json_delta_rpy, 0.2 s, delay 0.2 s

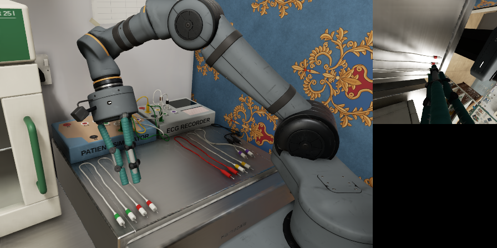R 436 151 72, -47 -1 -88, -43 -87 24, 20. Camera -55 392 451, 72 -56 -41, -60 -80 5

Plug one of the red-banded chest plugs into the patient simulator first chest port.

{"arm": {"position": {"x": -9.2, "y": 0.5, "z": -16.8}, "rotation": {"roll": 0.2, "pitch": 6.3, "yaw": -0.5}}}
